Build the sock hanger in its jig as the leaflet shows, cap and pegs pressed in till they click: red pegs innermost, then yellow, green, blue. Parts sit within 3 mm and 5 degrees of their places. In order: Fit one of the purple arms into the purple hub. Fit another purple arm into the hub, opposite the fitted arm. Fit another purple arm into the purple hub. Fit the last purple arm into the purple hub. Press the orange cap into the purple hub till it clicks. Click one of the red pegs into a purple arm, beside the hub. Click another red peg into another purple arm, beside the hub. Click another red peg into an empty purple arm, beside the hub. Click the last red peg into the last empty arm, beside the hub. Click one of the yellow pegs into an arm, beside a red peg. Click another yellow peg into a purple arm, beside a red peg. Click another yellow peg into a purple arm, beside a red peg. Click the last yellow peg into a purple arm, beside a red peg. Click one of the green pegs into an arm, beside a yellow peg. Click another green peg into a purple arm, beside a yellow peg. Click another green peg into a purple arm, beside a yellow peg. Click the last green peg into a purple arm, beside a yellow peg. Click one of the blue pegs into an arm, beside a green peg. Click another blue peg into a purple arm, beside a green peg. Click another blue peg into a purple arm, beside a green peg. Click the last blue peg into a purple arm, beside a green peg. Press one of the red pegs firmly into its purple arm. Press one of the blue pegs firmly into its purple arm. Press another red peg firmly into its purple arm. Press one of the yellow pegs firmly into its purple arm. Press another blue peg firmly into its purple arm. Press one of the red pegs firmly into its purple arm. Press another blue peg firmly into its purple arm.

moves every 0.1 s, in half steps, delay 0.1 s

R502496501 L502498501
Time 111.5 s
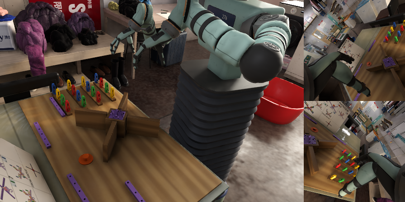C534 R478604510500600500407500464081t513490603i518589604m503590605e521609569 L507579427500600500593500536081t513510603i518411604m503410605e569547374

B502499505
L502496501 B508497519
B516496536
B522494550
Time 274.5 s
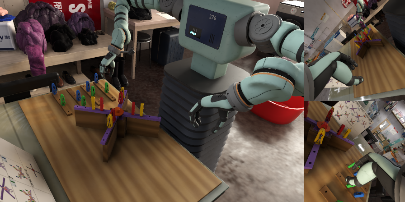C534 R459634503500600500430500428016t513520604i513559605m505537562e473557585 L545589364500600501585501447031t512482604i518439605m504438605e632548372

R483552581502520501500
R488554566502516501500
R495544543500510500500
R497530521
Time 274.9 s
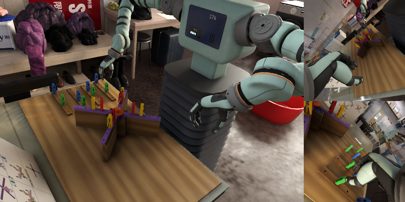C534 R455646519500600500421500438016t513520604i513559605m505537562e479556591 L545590364500600501585501447031t512482604i518439605m504438605e632548372

R501516508502502501500
R503506503
R502500501
R502498501
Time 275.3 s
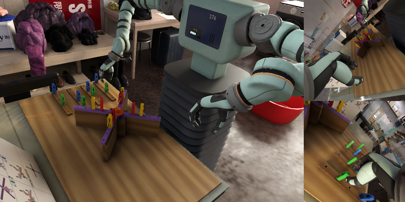C534 R455650521500600500420500439016t513520604i513559605m505537562e480559592 L544590364500600501585500447031t512482604i518439605m504438605e632548372

R502498501
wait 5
R503496500
hold
hold
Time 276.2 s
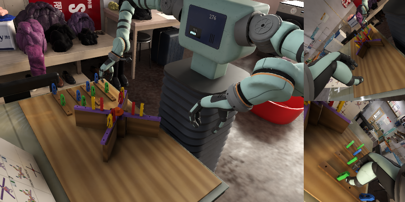C534 R455650520500600500420500439016t513520604i513559605m505537562e480559592 L545590364500600501585501447031t512482604i518439605m504438605e632548372

R502506501
R503516500
R503520500
R502522501t500502501i500497500
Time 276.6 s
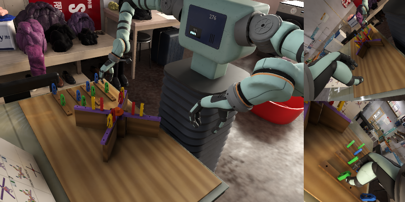C534 R455652520500600500420500439016t513520604i513559605m505537562e480561592 L545590364500600501585500447031t512482604i518439605m504438605e632548372

R502518501t499504501i500494500
R502512501
R502506501t500506500i501494500
Rt500506500i500494500
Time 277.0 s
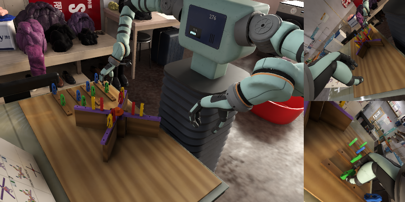C534 R455656520500600500420500439010t512523605i513554606m505537562e481565591 L545590364500600501585500447031t512482604i518439605m504438605e632548372

R502498501t500507500i500494500
Rt501504498i501495498
Rt501508497i501492497m500499498
Rt501512495i502488495m500500497
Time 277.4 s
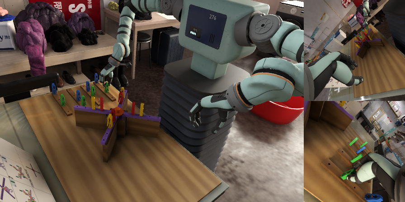C534 R455657520500600500420500439006t512525605i513551606m505537562e481566591 L545590364500600501585501447031t512482604i518439605m504438605e632548372

R502496501t501511496i502490496
R502486501t501510497i502491497m500500497
R503474500t501509498i501492498
R505454491500498500500m500500497
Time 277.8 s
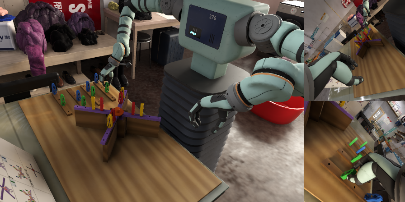C534 R455656520500600500420500439006t513526604i513551605m505537559e481565591 L544590364500600501585500447031t512482604i518439605m504438605e632548372

R504434480500494500500t501508498i501492497
R508422460500490500500m500500497
R514418441500486500500e476462479
R520422428500484500500t500507498i501493498m500500498
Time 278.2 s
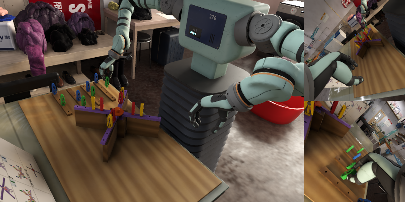C534 R456643515500600500423500436006t513526604i513551605m505537556e479556591 L545590364500600501585500447031t512482604i518439605m504438605e632548372

R524428423498482499500
R528434419498480499500
R534438418500478500500t501507498
R539442418500478500500
